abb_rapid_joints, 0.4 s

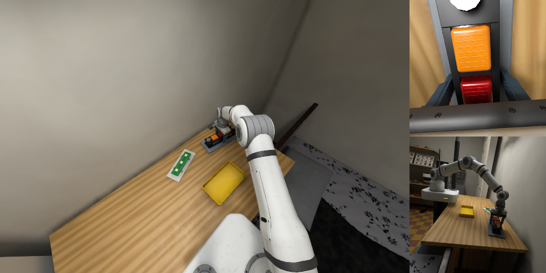R joints -53 64 62 0 54 65, 483 552 908, 0 -1 -100, 21 98 -1, 72. Torso joints 606. Base. Head 45 50. Camera -22 205 1633, 46 45 -77, 71 -71 0
MoveAbsJ [-52.6,63.9,62.2,0.0,54.3,64.9], vmax, fine, tool0;
g_MoveTo 71.8;
Set_torso [606.2];
Set_base [0.0,0.0,0.0];
Set_head [44.9,49.9];

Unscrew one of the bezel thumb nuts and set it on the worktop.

MoveAbsJ [-52.9,58.3,63.0,-0.3,59.1,67.6], vmax, fine, tool0;
Set_base [0.2,0.0,0.0];
